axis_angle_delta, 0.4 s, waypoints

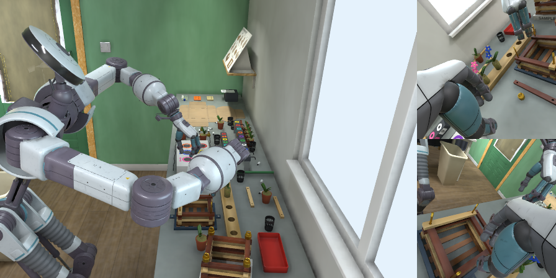R 691 -5 146, -2 -1 -100, -56 83 0, 31, tips 21 32 154, 33 83 155, 9 84 155. L 593 286 178, 0 0 -100, -90 44 0, 36, tips 22 -30 153, 34 -86 155, 9 -87 154. Base. Camera 594 -1276 976, 6 90 -42, 100 -5 3

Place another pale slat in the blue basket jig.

right position: 6.3 1.2 0.0; rotation: 0.00 -0.03 -1.00 27.0; gripper: 3.1; thumb: -0.1 0.0 0.0; index: 0.0 -0.1 0.0; middle: 0.0 0.1 0.0
left position: 0.0 0.0 0.0; thumb: 0.0 0.0 0.0; index: 0.0 -0.1 0.0; middle: 0.0 0.0 0.0
base: 0.0 0.0 0.0
